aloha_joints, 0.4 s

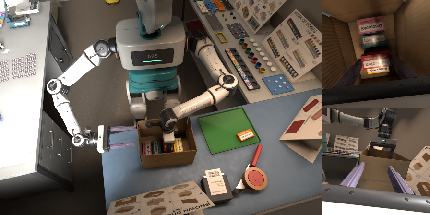R joints 43 60 -65 86 -13 65 -109, 444 -138 161, 2 100 -1, 100 -2 -1, 76. L joints 90 16 -94 87 -90 86 -20, 471 34 100, 0 0 -100, -100 0 0, 90. Torso joints 378. Base. Camera 886 -30 1086, -54 5 -84, 11 99 -1
[1.567, 0.284, -1.639, 1.512, -1.567, 1.503, -0.347, 0.71, 0.757, 1.039, -1.141, 1.503, -0.232, 1.141, -1.907, 0.59, 0.378, 0.000, 0.000, 0.000]

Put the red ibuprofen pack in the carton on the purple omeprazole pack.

[1.501, 0.278, -1.679, 1.496, -1.627, 1.437, -0.350, 0.69, 0.757, 1.039, -1.141, 1.503, -0.232, 1.141, -1.907, 0.59, 0.378, 0.000, 0.000, 0.000]
